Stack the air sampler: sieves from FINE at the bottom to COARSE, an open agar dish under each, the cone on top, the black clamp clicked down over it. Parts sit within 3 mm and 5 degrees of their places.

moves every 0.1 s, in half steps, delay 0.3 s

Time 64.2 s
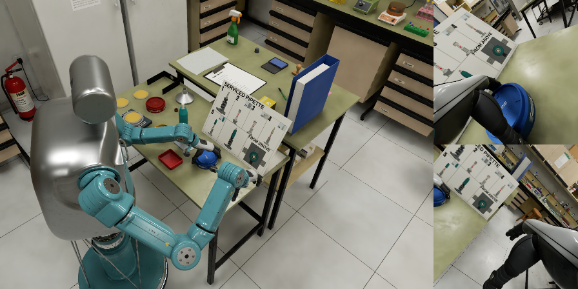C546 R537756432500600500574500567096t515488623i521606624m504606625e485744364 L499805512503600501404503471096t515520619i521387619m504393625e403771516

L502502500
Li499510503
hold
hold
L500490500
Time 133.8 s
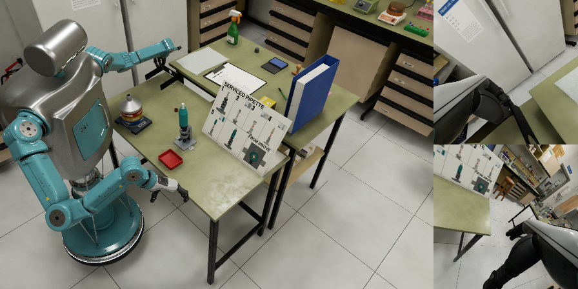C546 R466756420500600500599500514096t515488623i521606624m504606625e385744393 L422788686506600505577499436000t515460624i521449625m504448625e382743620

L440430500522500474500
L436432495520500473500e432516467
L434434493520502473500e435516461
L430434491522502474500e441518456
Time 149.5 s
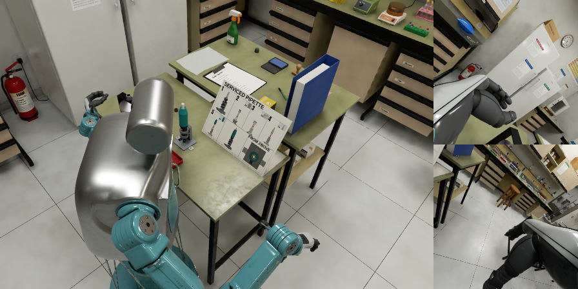C546 R576756371500600500590500543096t515488623i521606624m504606625e506744320 L371753565553500585585492448016t515469624i521438625m504438626e426772474

done
